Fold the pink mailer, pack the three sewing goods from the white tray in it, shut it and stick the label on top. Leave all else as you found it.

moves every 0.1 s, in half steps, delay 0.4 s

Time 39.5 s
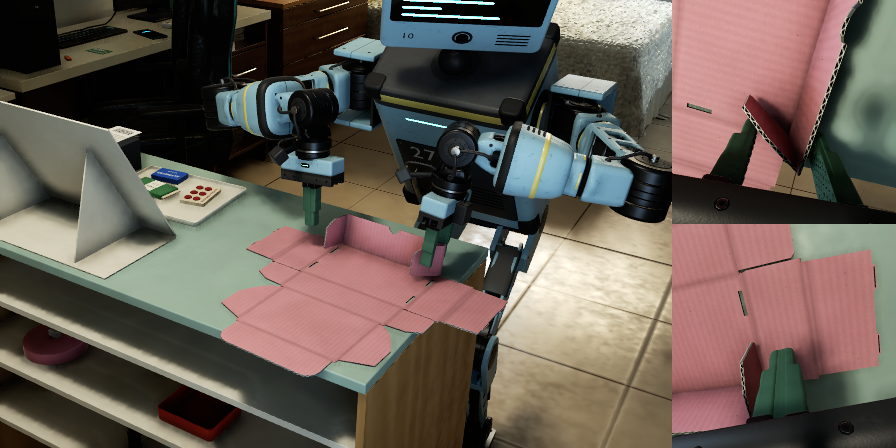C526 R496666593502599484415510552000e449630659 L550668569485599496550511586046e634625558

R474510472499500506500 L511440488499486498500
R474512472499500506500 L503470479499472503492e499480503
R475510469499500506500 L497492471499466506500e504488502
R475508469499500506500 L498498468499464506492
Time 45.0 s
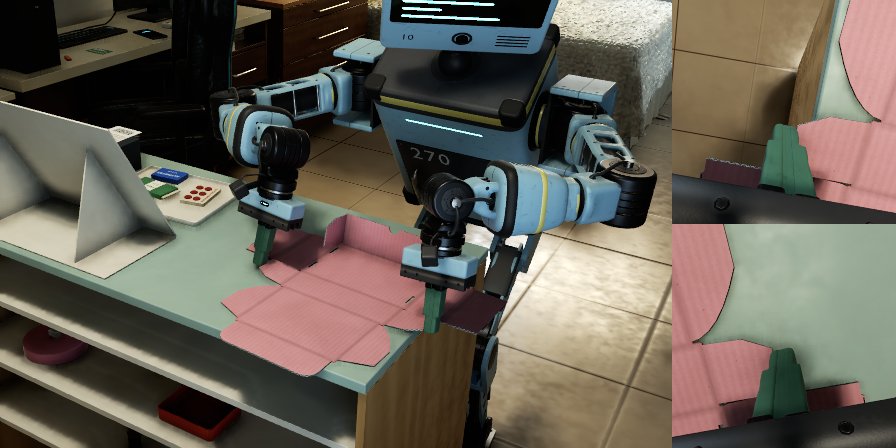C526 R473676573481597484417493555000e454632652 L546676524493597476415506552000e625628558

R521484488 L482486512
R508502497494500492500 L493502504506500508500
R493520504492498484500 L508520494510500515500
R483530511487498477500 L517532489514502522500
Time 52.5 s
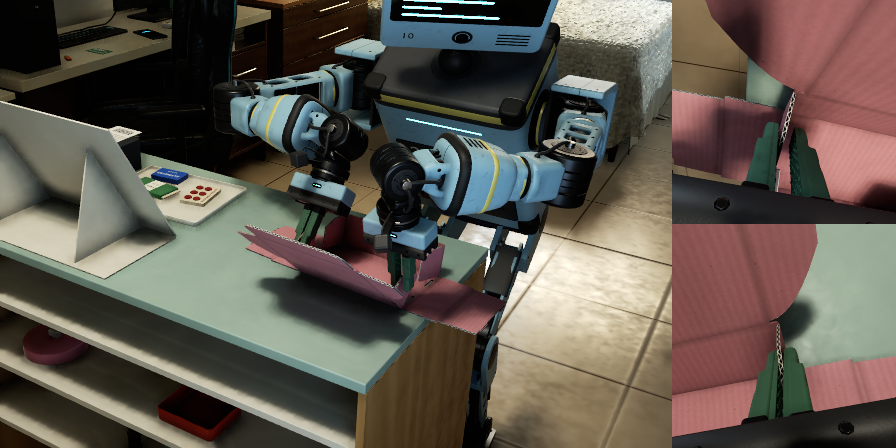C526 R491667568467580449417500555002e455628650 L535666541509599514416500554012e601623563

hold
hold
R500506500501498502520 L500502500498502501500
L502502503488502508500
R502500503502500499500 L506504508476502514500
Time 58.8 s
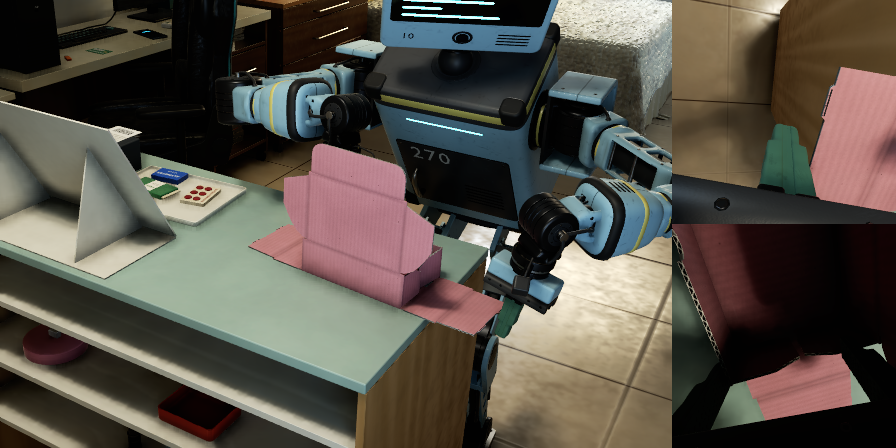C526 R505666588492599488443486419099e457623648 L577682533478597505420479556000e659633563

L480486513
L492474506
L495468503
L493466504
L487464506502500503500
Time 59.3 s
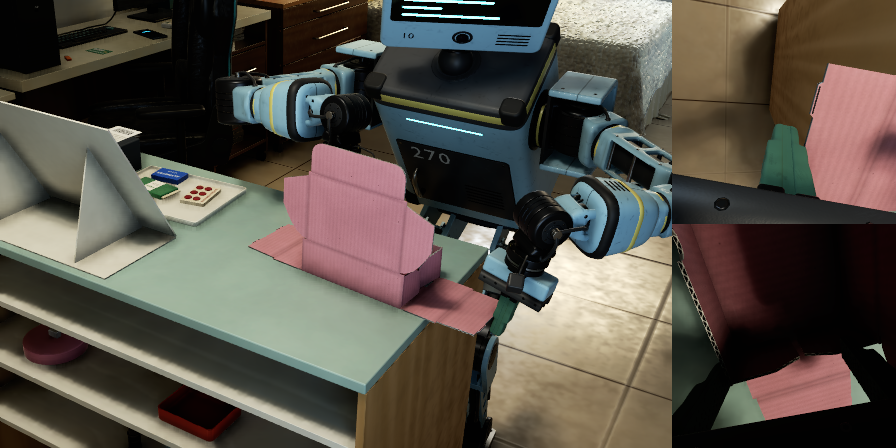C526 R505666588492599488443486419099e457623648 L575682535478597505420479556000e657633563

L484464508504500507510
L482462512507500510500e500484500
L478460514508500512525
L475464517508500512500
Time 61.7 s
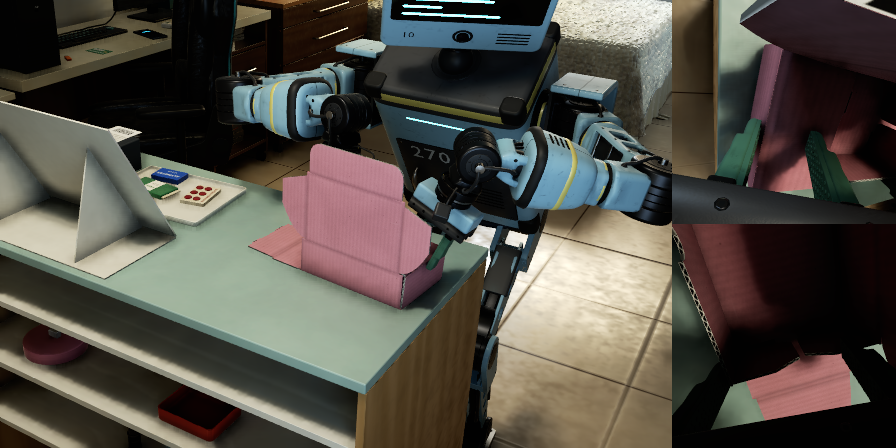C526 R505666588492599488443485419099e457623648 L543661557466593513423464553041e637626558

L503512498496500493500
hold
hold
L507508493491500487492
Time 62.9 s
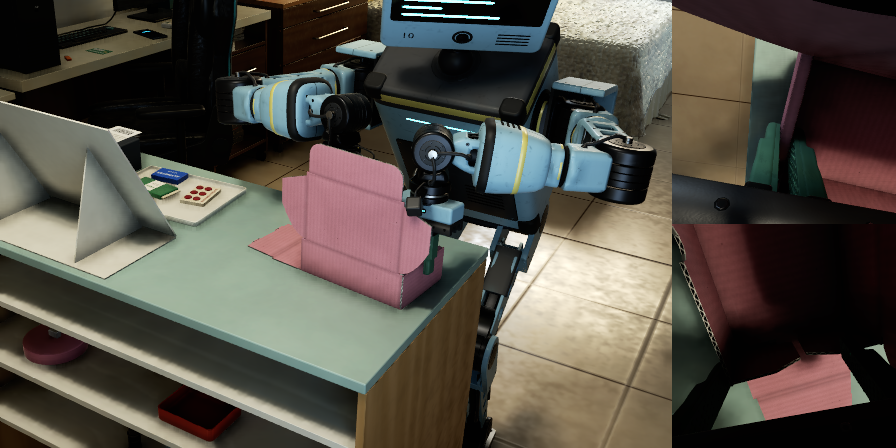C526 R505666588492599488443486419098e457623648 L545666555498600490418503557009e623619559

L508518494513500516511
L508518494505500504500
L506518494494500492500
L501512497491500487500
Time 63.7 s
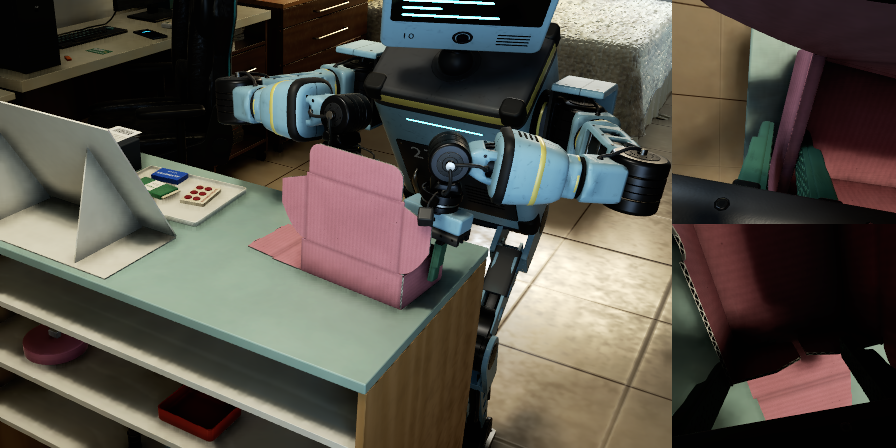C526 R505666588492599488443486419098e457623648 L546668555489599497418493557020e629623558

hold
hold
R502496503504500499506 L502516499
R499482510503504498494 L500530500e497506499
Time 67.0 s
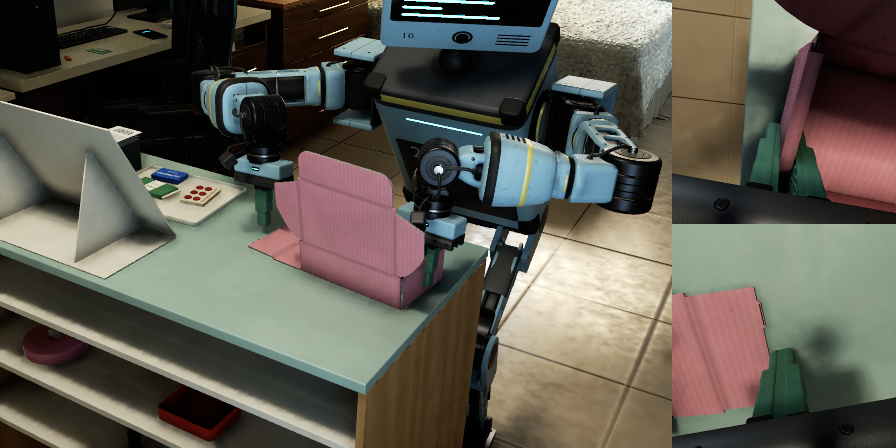C526 R472675608502599488418508557000e439631683 L545672555493599492418499557009e626622558

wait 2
R498504497
hold
R501502497
hold
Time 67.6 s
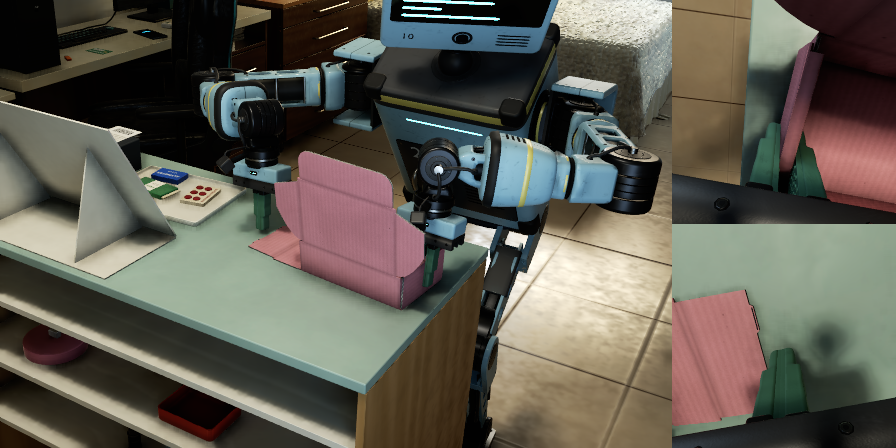C526 R471676609502599488419509558000e438631684 L545672555493599492418499557009e626623558

hold
R499502498499500498500 L502512499506500501500
R499504498498500497500 L502510499509500506500
R503504498498500497500 L503512498511500509500
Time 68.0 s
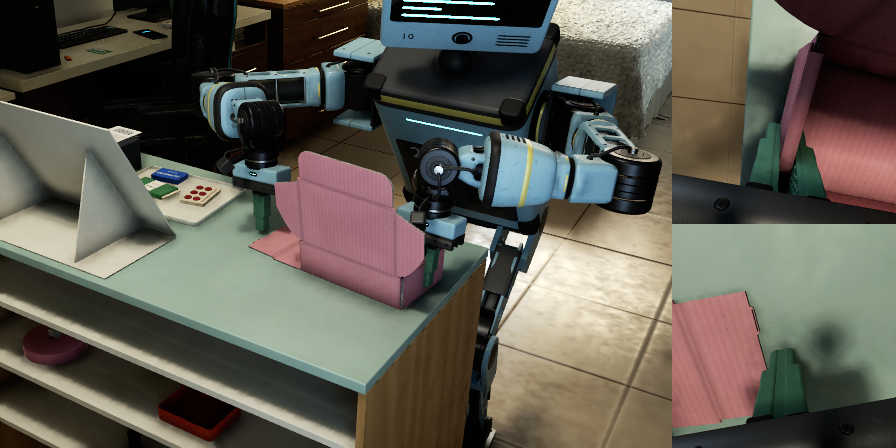C526 R471677608502599488419509558000e438631683 L545672555493599492418499557009e626623558

R507502496498500497500 L502510499511500509500
R511500491498500497500
R516500487498500497500
R514502488
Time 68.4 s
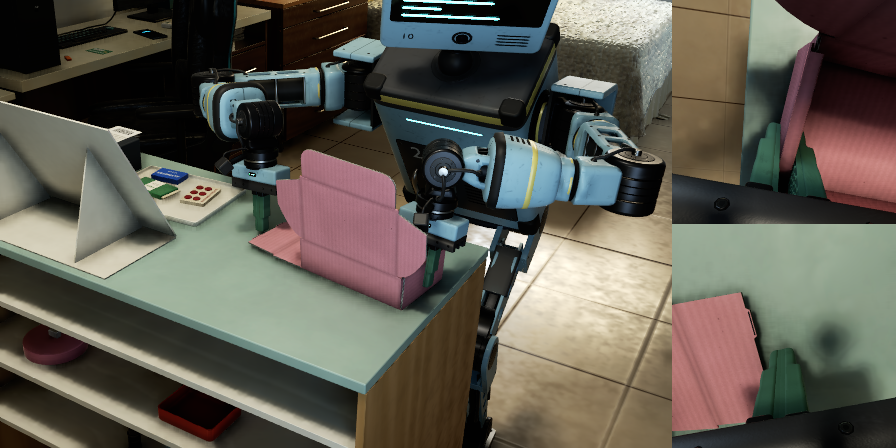C526 R471677608503599487419510558000e438632684 L545672555490599494418495557008e628623558

R511500491499500498500
R507498493497500495500 L500512500501500494500
R509494492496500493500 L500512500498500489500
R512488492 L498512501496500486500
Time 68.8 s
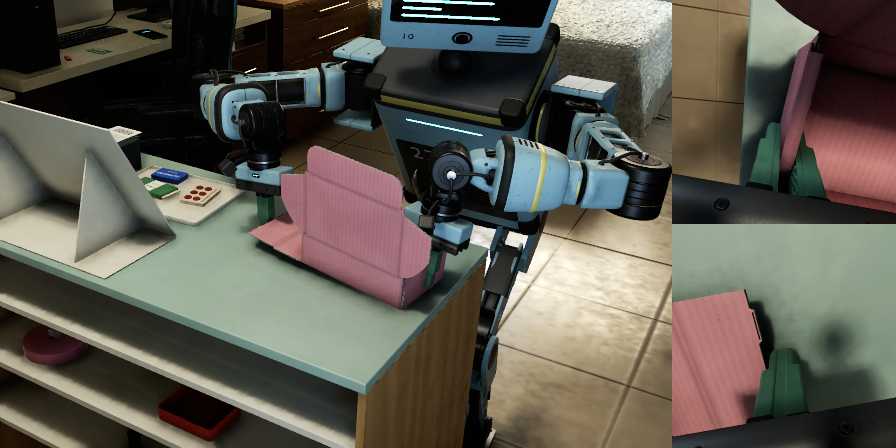C526 R474677606506599485419513557000e439632683 L545672555486599497418490557008e630625558

R512484492498500497510 L498512501496500486500
R511482491494498492500
R512480489491498487525
R517472486488500482500
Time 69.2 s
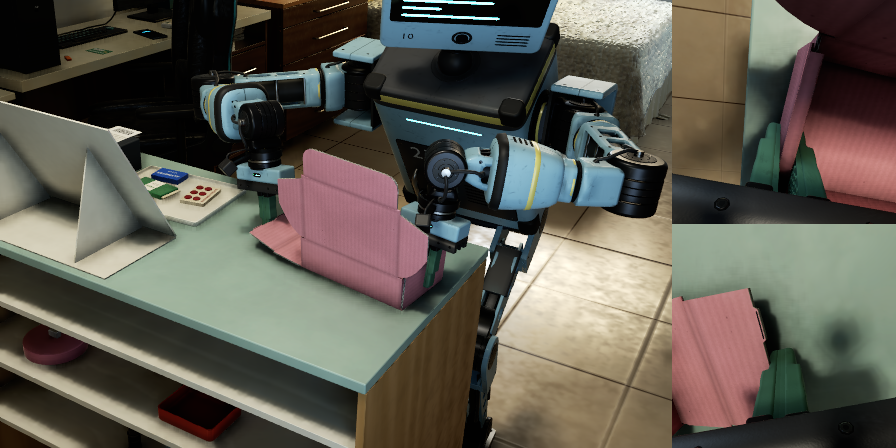C526 R475676605508598483420517558000e439633683 L545672555490599494418495557008e629624558

R526464481487500480517
R529460478491500487500
R531460477497498495514e507482474
R539466472497498495500e510482465
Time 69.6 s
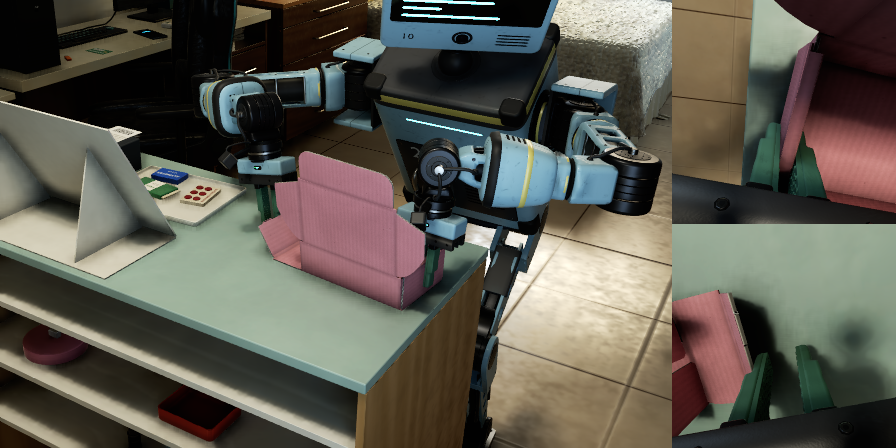C526 R477672604513597480421523557023e438632683 L545672555493599492418499557009e626623558

R547476466496500493510e510490465
R551492464493500490500
R549502465491500487500
R546512467491500487500
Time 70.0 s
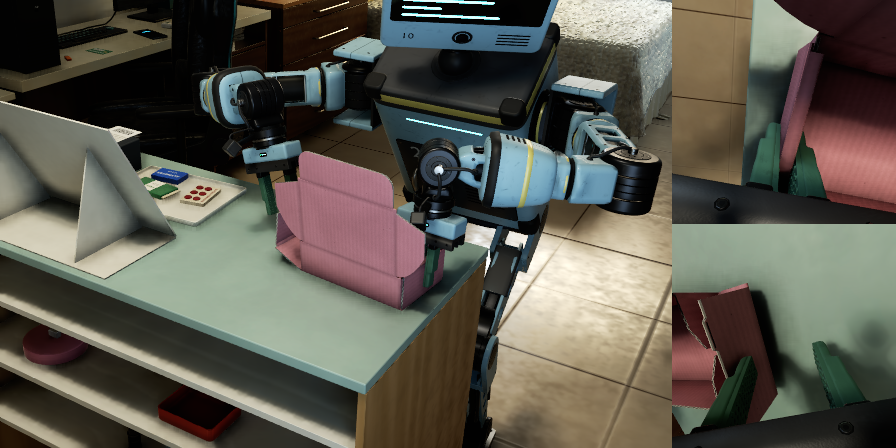C526 R483662599523594473424534555052e439631681 L545672555493599492418499557009e626623558

R541516471494500492496
R534514475
R531510477501498502489
R534502475504498507500
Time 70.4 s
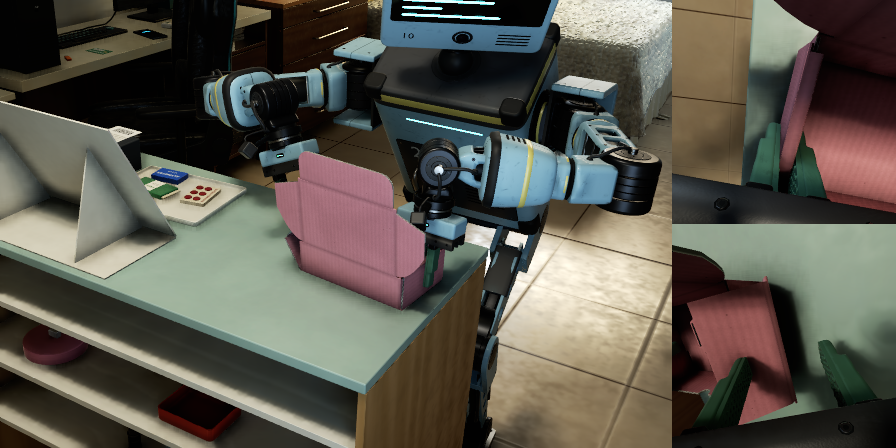C526 R494661592530590468427544553062e441630674 L545672555493599492418499557009e626623558

R536498474506500508500
R524504482509500513500
R507516493512500518493
R499522498514500522500e521476467
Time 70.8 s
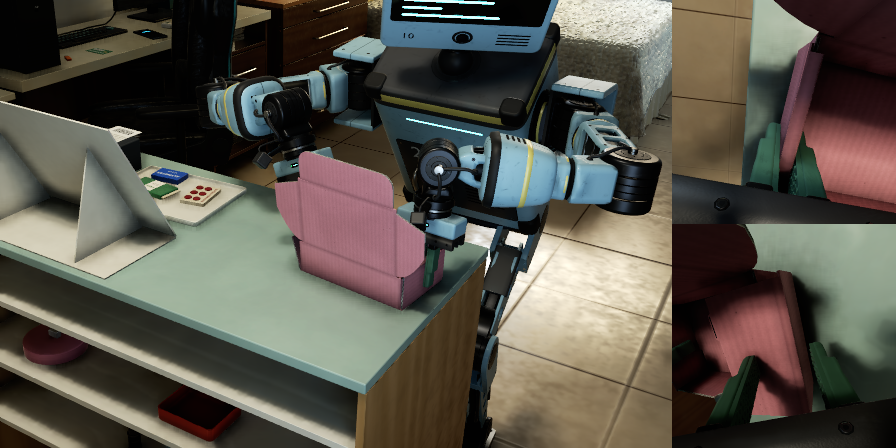C526 R501663587532589466428545552047e444633668 L545672555493599492418499557009e626623558

R496524501519500526491
R494524502522500529500
R494524502520500527500
R496518501512500518500
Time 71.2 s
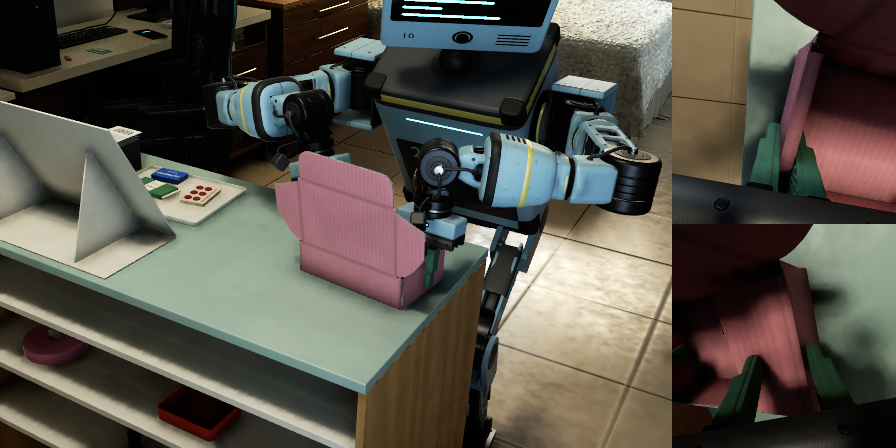C526 R505663584522594473423533555041e449629659 L545672555493599492418499557009e626623558

hold
hold
hold
R492510503511500512491
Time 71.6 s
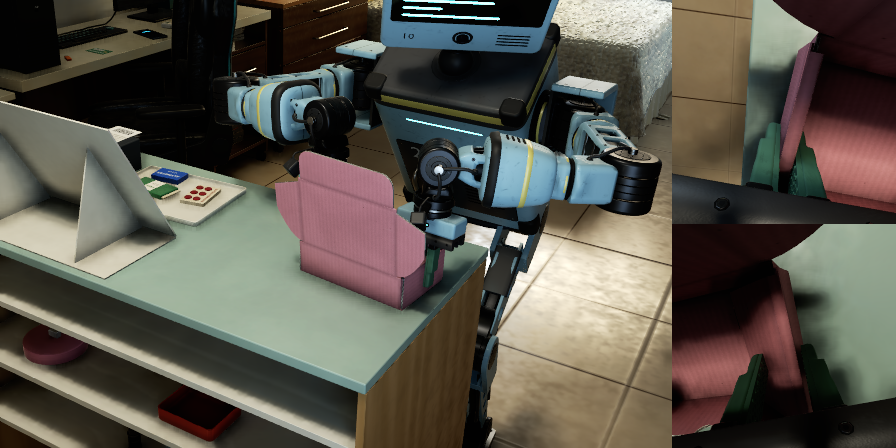C526 R505667584503599487419510558032e455624650 L545672555493599492418499557009e626623558

R486514507517500522468
R489516505512500518500 L500510500501500497500
R495518503
hold
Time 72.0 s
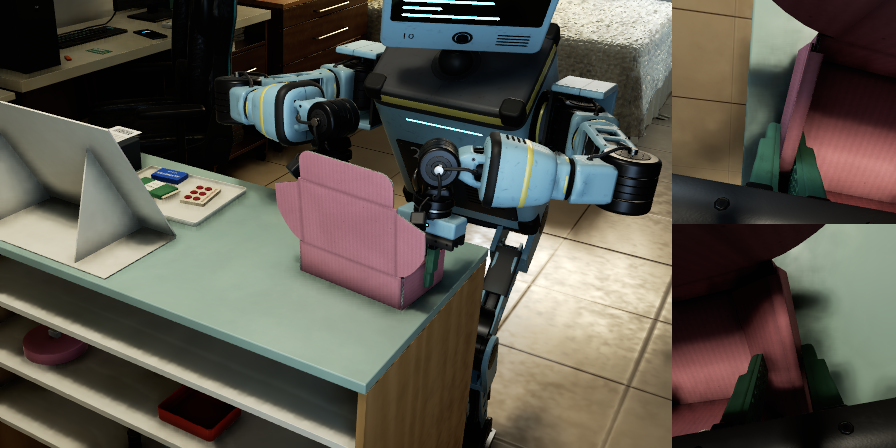C526 R505668584501599488419508558030e456624649 L545672555493599492418499557009e626623558

R495520503501500502500
R495520503497500495500
R495520503491500487500
R494520502488500482500
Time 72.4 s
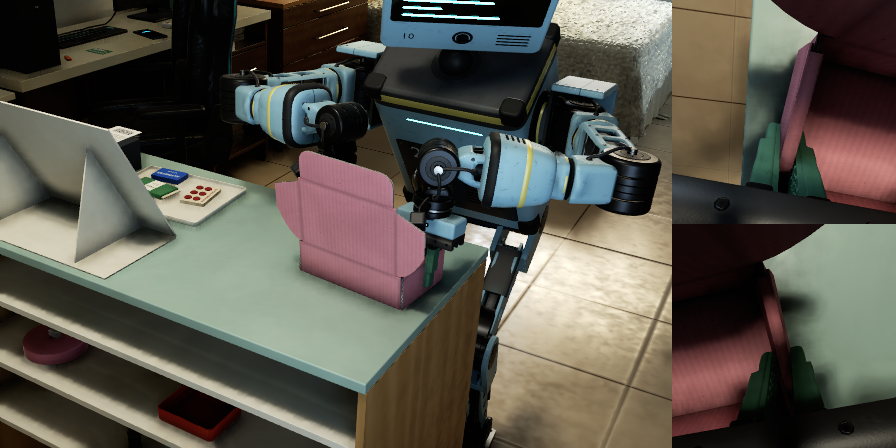C526 R503668585492600495419497558014e459622646 L545672555494600492418499557009e626623558

R494520502489500483510
R495520503498500497500e492504510
R496518501507500510500
R501510497510500515500
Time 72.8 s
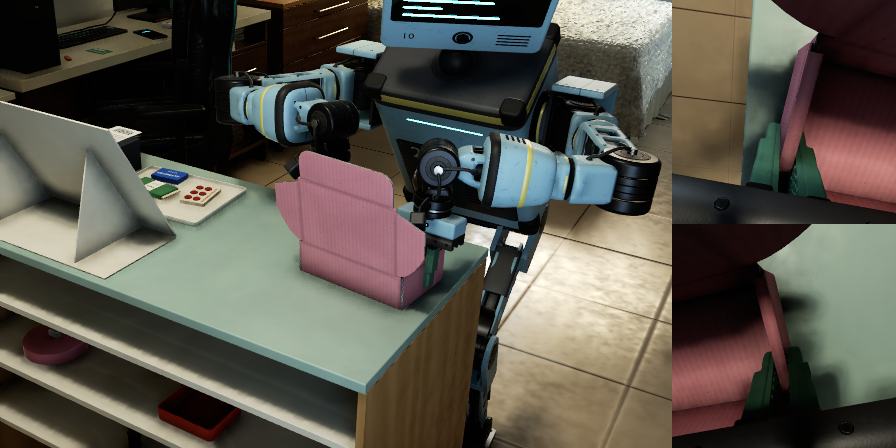C526 R503668586498600490419504558010e456623649 L545672555493600492418499557009e626623558

R499516498511500512500
R497512499
hold
hold
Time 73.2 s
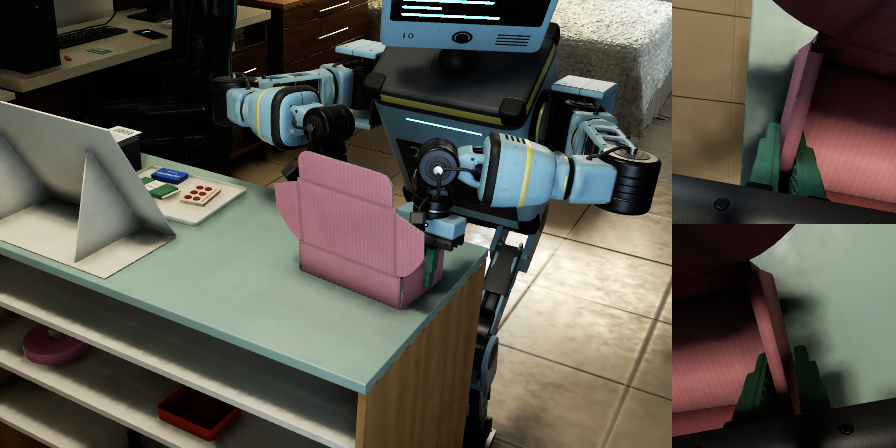C526 R502671586501599488419507558020e455625651 L545672555493600492418499557009e626623558

R497502499501500502480
hold
hold
hold
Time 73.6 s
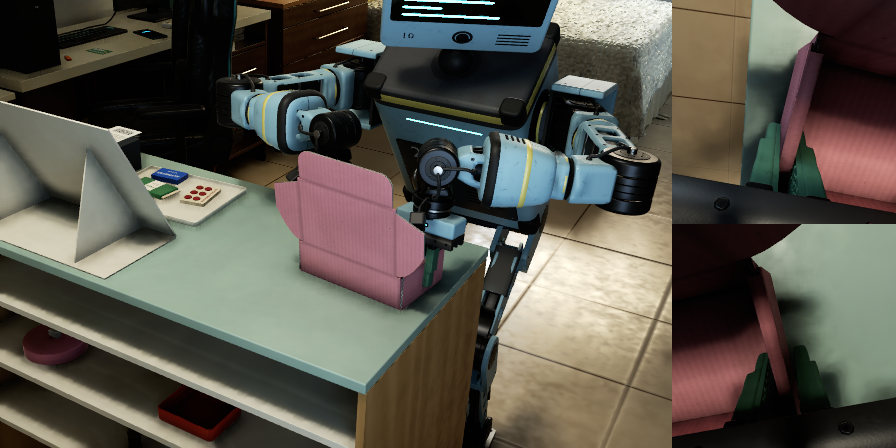C526 R502673586495600493419500558020e457624648 L545672555493600493418499557009e626623558

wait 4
R500516500
R499528498500500500500
R499538498
R499546498
R499550498
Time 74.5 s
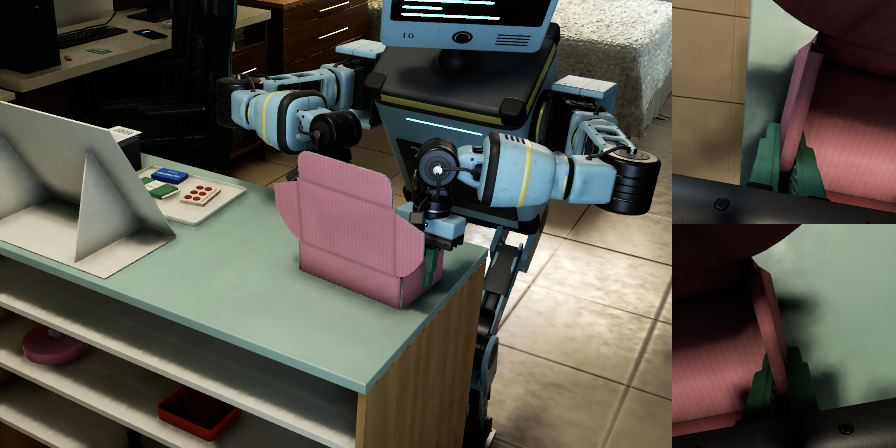C526 R502673586495600493419500558009e457624648 L545672555493600493418499557009e626623558

hold
R500530500
R500514500
R500512500
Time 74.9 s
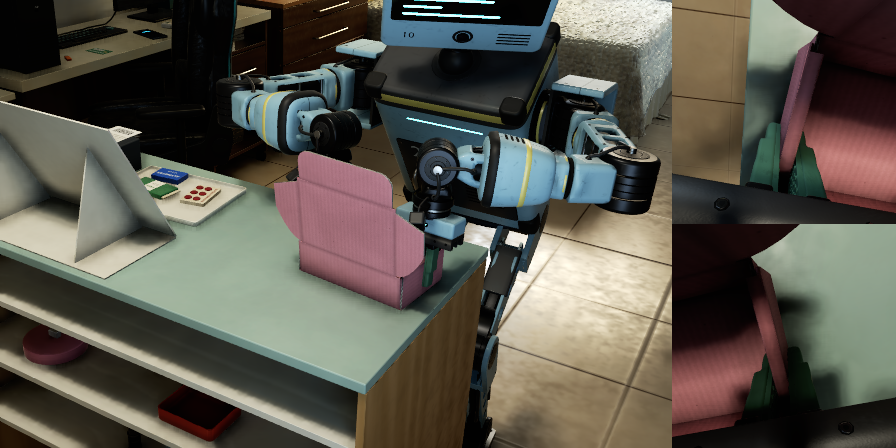C526 R502673586495600492419500559010e457625648 L545672555493600492418499557009e625623558

R500510500
hold
hold
R500502500 L502502499
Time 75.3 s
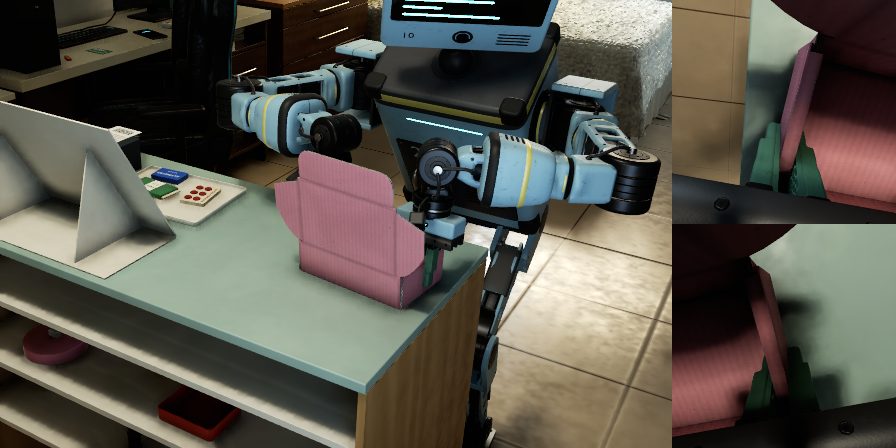C526 R502674586494600492419500559009e457625648 L545672555493600492418499557009e626623558

R500492500 L502492499
R500472500 L502474499
R501458502 L502460499
R501470502 L503472501
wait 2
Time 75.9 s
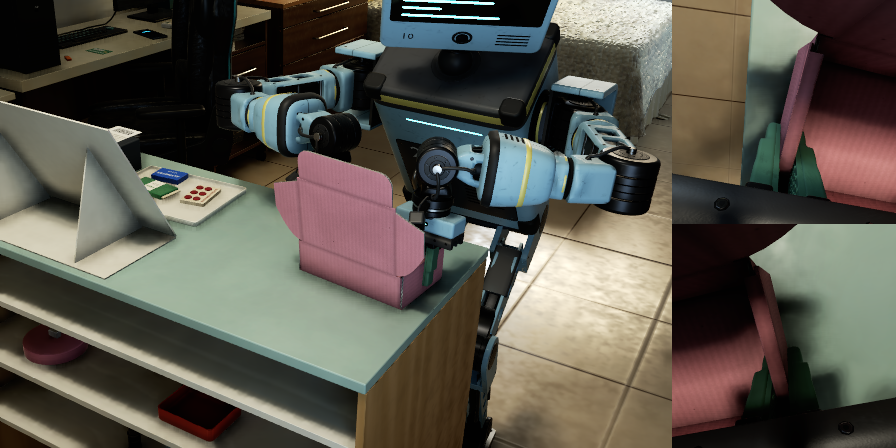C526 R502673586495600493419500558009e457625648 L545671555494600493418499557008e625623558

hold
L502500499 B500498500
B499494500
B498489500
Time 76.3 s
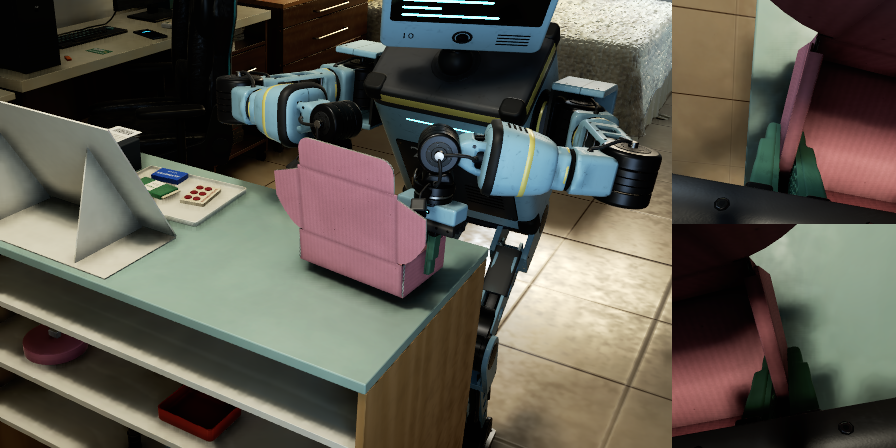C526 R502668586495600493419500558009e457623648 L545666555494600494418499557009e625620558

B497484500
B496479500
B495476500
B494473500
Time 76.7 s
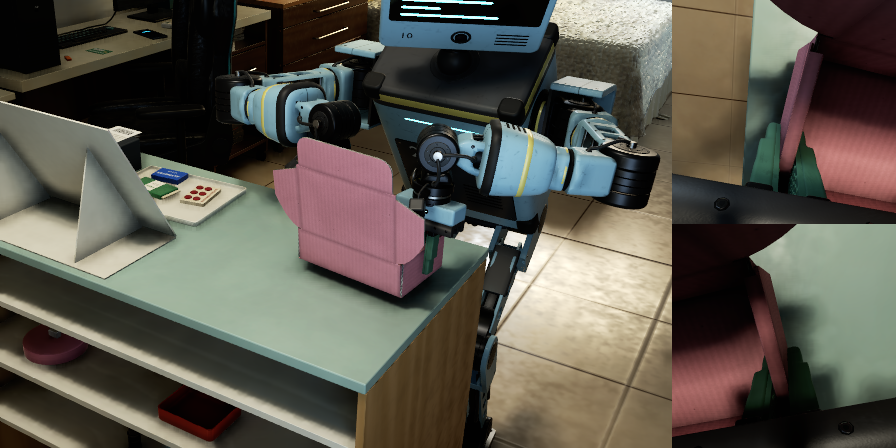C526 R501668586495600493419500558009e456623649 L544666556494600494418499557008e625620559

B494470500
L500500500 B494467501
B493465501
B493463500
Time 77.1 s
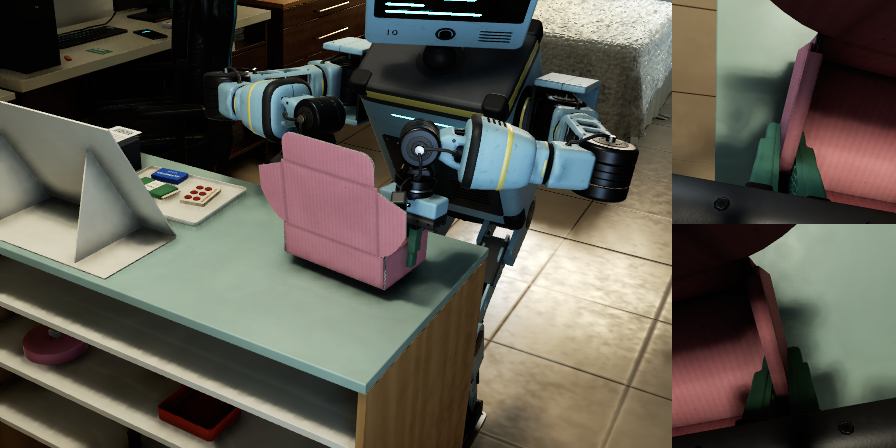C526 R494668593495600493419500558009e450623654 L537666562494600494418499557008e618620564

B493462500
R498498501 B492463500
B492463500
B493464500
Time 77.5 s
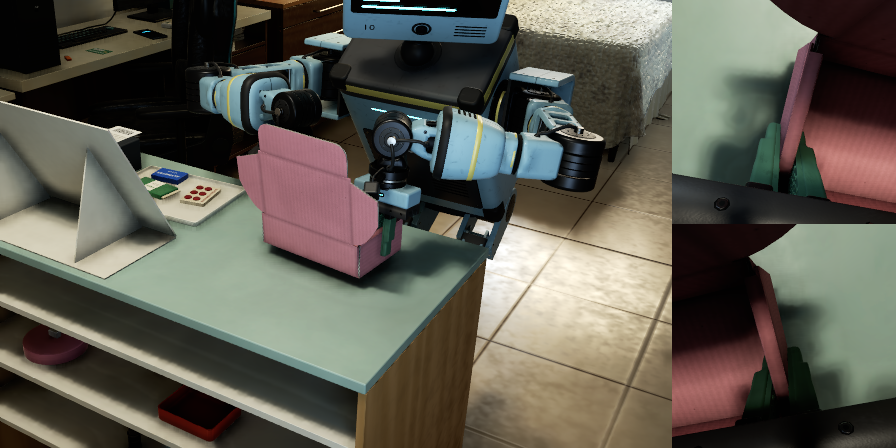C526 R483668602495600493419500558009e439623663 L526666572494600494418499557008e607620574

B494465501
B494467501
B494470500
B494473500
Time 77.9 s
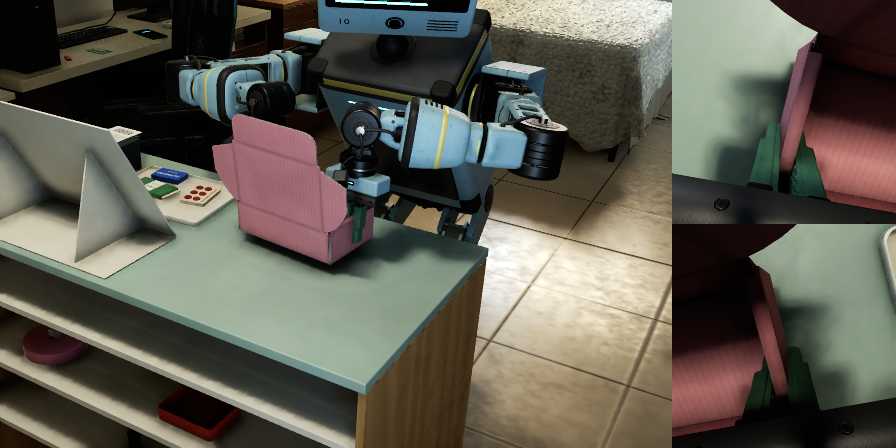C526 R470668613495600493419500558009e426623674 L513666583494600494418499557008e595620585

B495476500
B496480500
B497484500
B498489500
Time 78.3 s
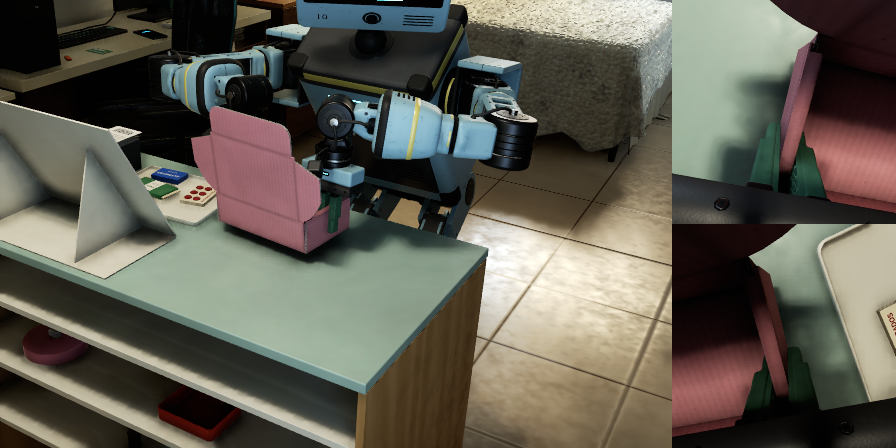C526 R459668622495600493419500558009e415623684 L502666592494600494418499557008e584620594

B499494500
hold
hold
hold
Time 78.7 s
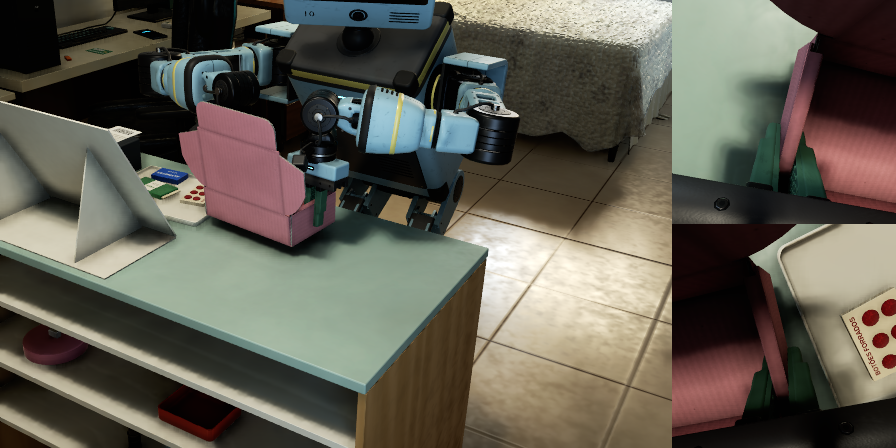C526 R453668628495600493419500558009e408623690 L496666597494600493418499557008e577620600

hold
hold
R512500504500494500500 L518500512500494500500
R527500508500490500500 L537500523500490500500
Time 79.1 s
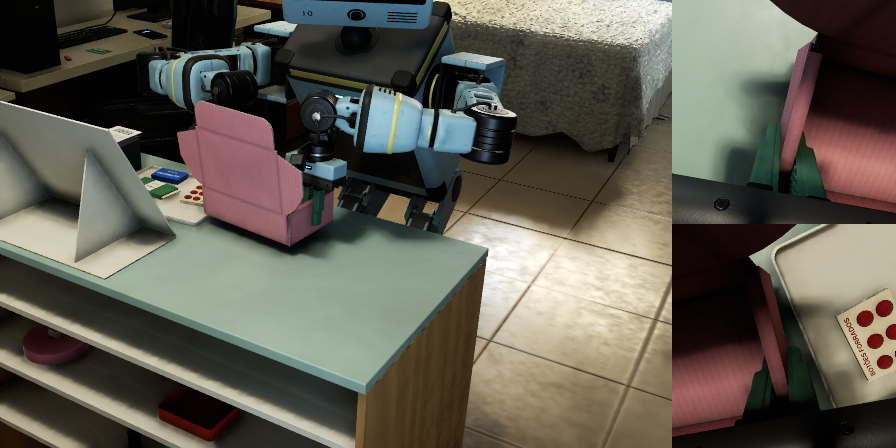C526 R452668628495600493419500558009e407623691 L495666598494600494418499557008e576620601

R535498510500488500500 L546500529500488500500
R530502509500488500500 L542504527500488500500
R518522505500492500500 L524522518
R506540501 L507538507
R500538500 L501538502
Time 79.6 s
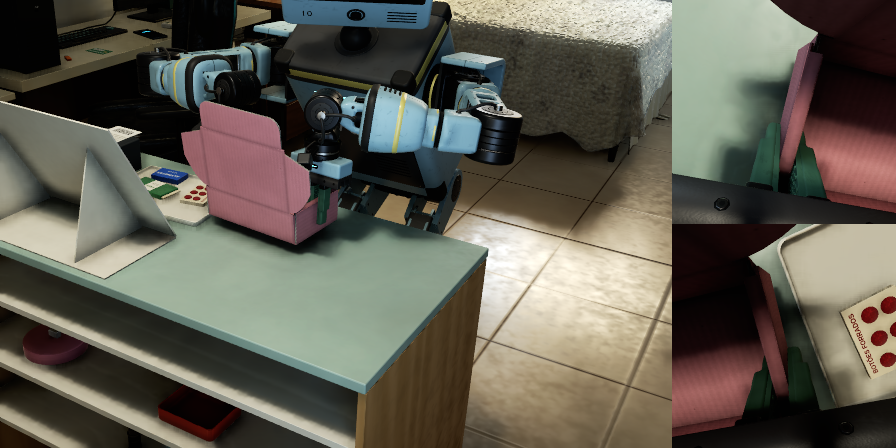C526 R454668629496600493417501556009e408623690 L498666600494600494416498554008e579620601

R499522498 L500522500
R500510500 L501512502
R500510500502500499513 L500510500502500499513
hold
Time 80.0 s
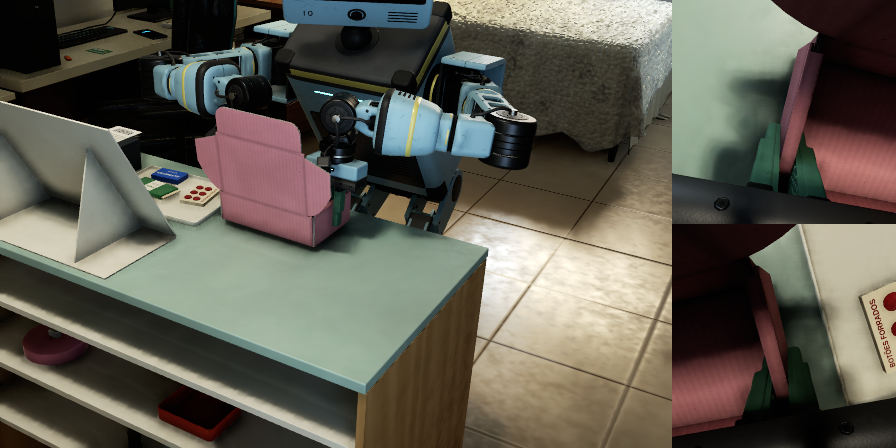C526 R459672630496600492413500550009e409625689 L505670604494600493412498548008e585623601

hold
hold
hold
hold
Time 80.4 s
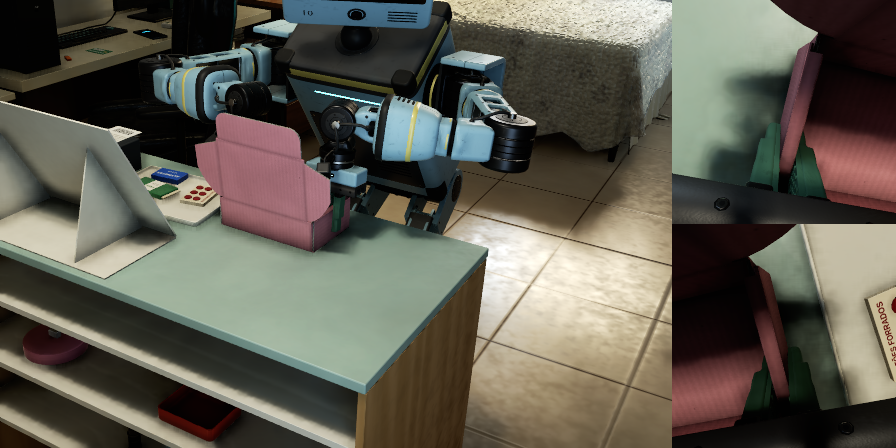C526 R459675631496600492413501550016e409627689 L505672604494600493413498548008e585624601

hold
hold
hold
R501498502
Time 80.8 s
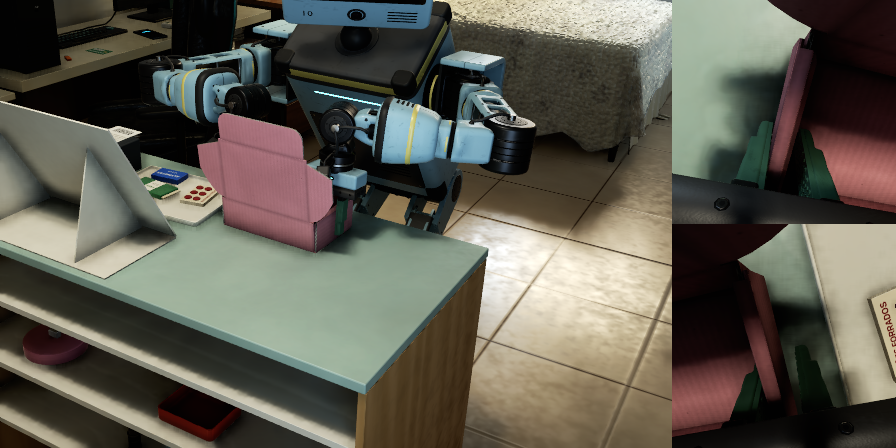C526 R459676630496600492413501550022e409627689 L505673604494600493413498548022e585625601

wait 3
R502500499500500500478
hold
R500500500
hold
hold
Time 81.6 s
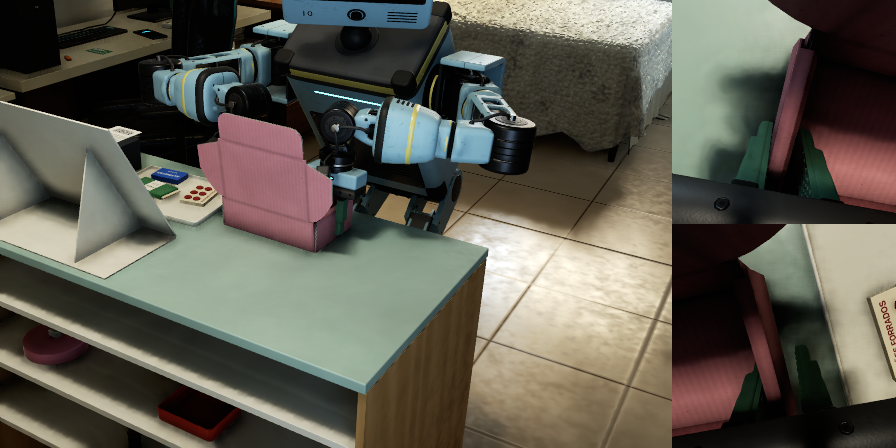C526 R459675631496600492413501550022e409627689 L505673604494600493413498548022e585625601

hold
L499498498492500503500
L494496492479500509500e508486502
L492494488471500514500
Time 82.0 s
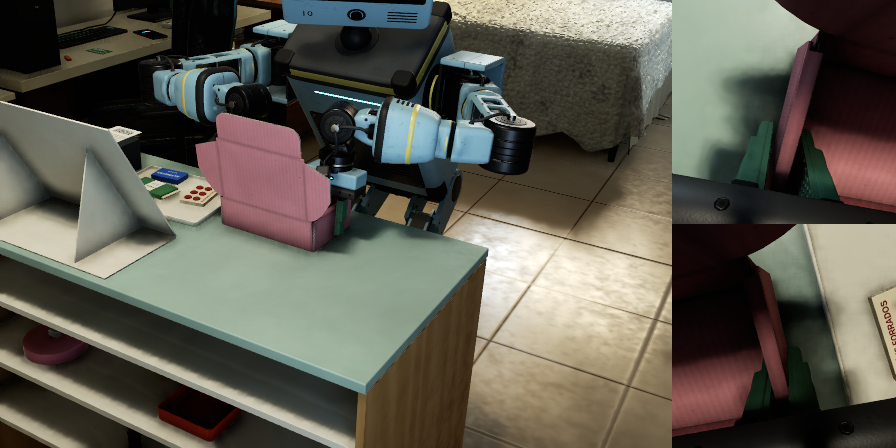C526 R460675630496600492413501550009e409627689 L505673604494600493413498548022e585625601

L493492486471500517500
L491492487471500517500
L491492487469500515500
L492490488469500515495
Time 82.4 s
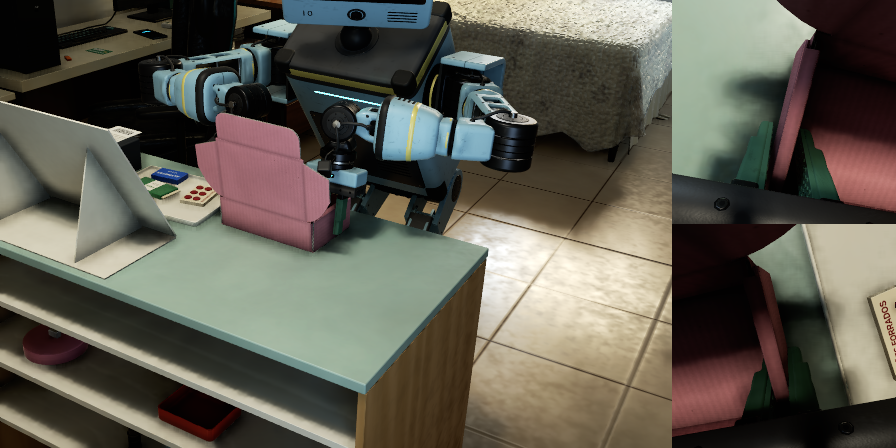C526 R459675630496600492414501551009e409627689 L504673603490598483413499548022e586623601

L492490488469500515500
L492490488471500517500
L492488488471500517500
L492498491476500514500e500504500
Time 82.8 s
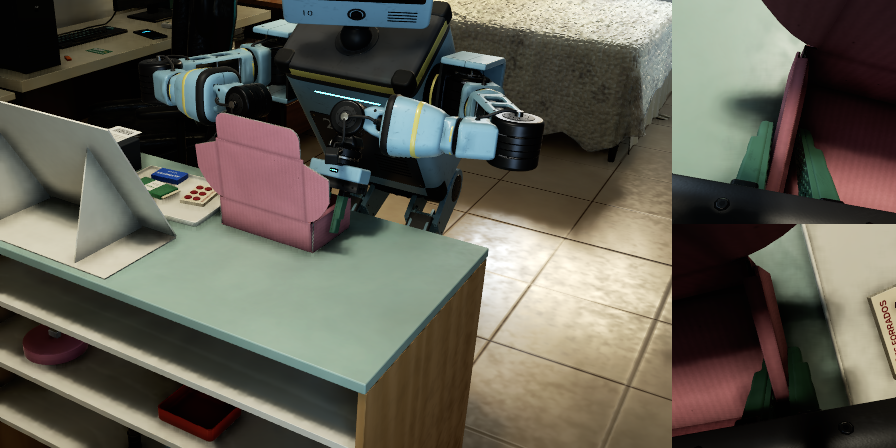C526 R460675630496600492414501551009e409627689 L502671600479590462413500548021e589623602

L495514496487500506500
L499528498
L500532500
L500524500
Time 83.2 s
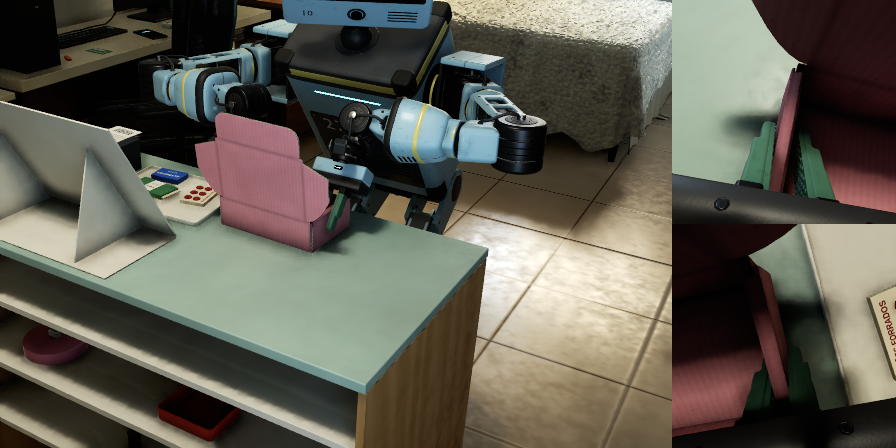C526 R459675630496600492414501551009e409627689 L501669598468576444413500548017e590624602

hold
L503516501500500500491
L504516499499500498491
L505516497499500498492
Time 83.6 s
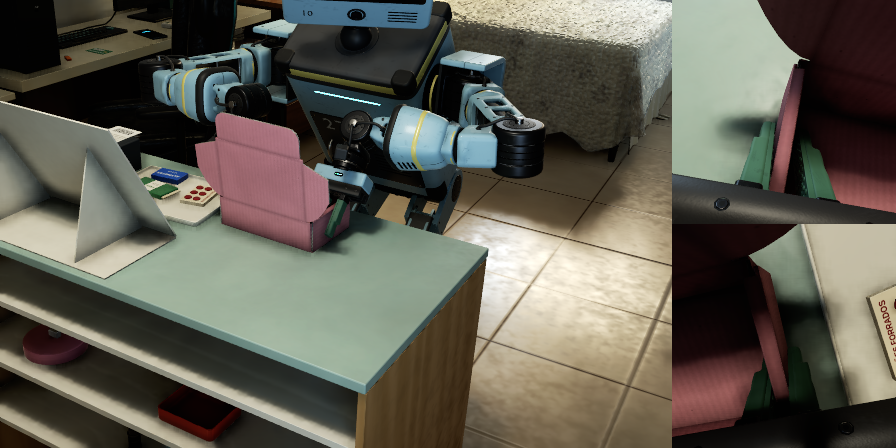C526 R459675631496600492414501551009e409627689 L500672597467574441413500548018e590626602

L503516498498500497493
L503516498498498497494
L502516499498498497495
L502516499498498497495
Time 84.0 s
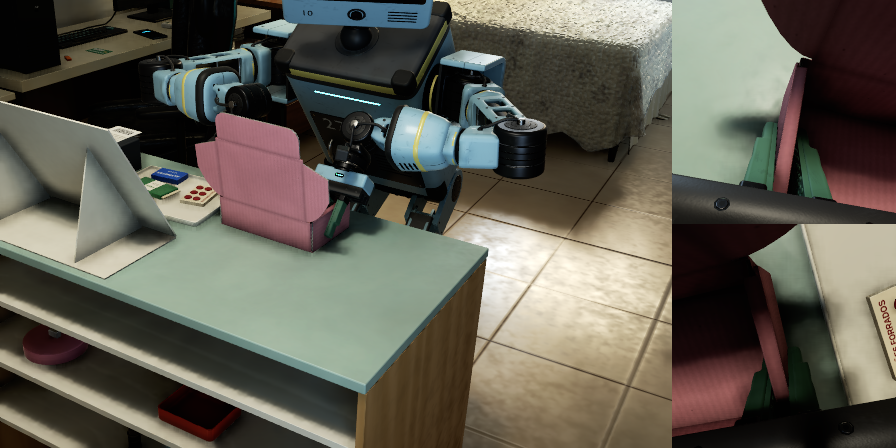C526 R459675631496600492414501551009e409627689 L501672597466574442413499549013e591627602

L500516500498498497495
hold
L500518500498498497506
L500526500
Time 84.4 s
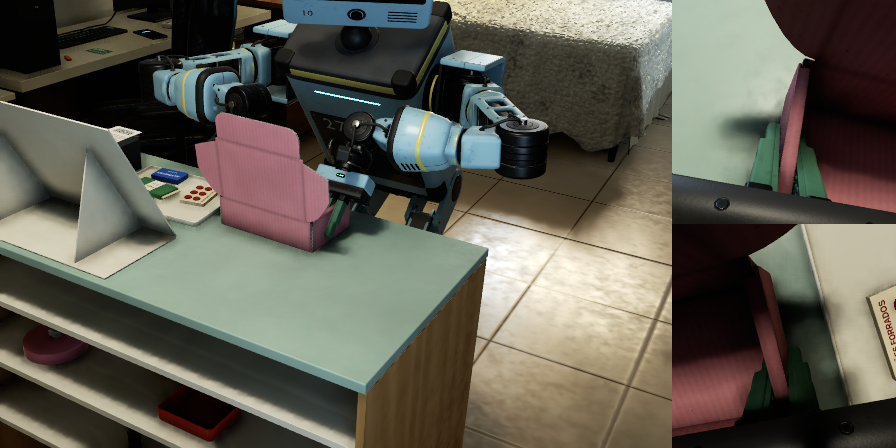C526 R459675631496600492414501551009e409627689 L501672597466574442413499549009e592627602

L500532500
L500536500
L500538500498498497506
L500538500496498493500
L500536500492498491500
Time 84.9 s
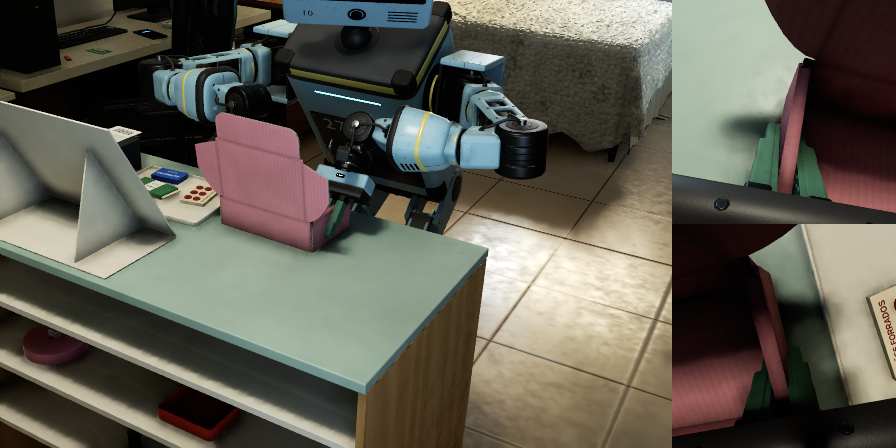C526 R459675631496600492414501551009e409627689 L501672597467574442413499549010e592627602

L500534500491498489500
L500534500491496489500
hold
L500534500493496493506
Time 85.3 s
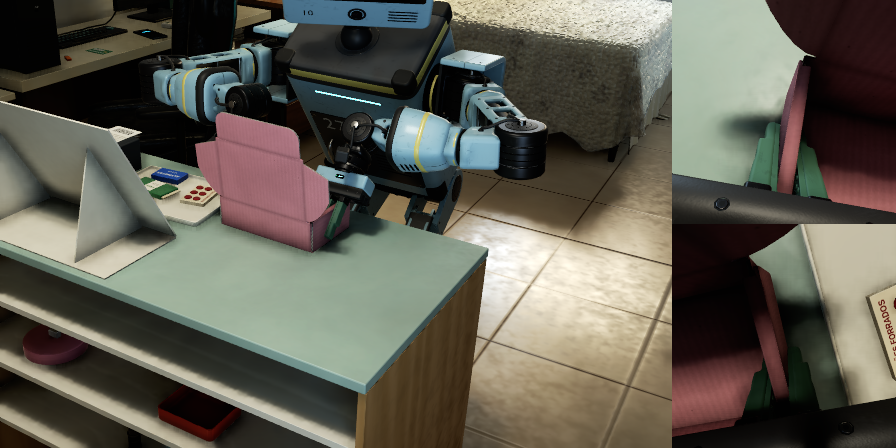C526 R459675631496600492414500551009e409627689 L501673597467575442413500549010e591627602

hold
hold
hold
hold
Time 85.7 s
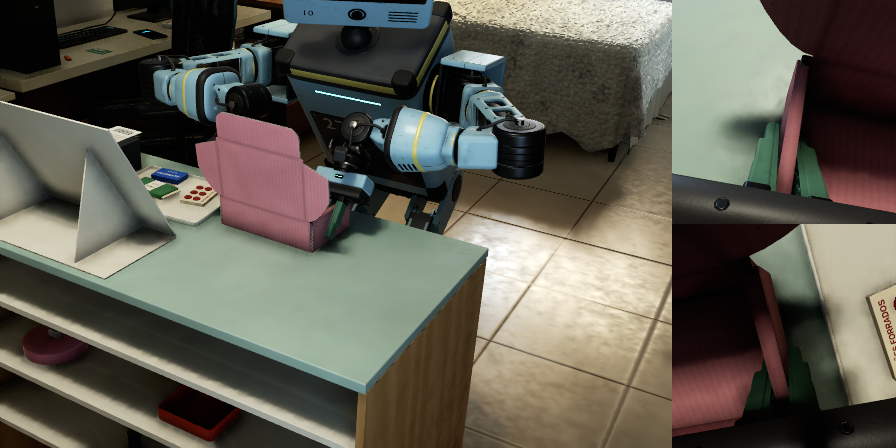C526 R459675631496600492414500551009e409627689 L501673597469575442414503550011e590627602

L500516500498494501490e492502498
L498500501502494506511e500498500
L497496499499496506500
L496492501
L498488501
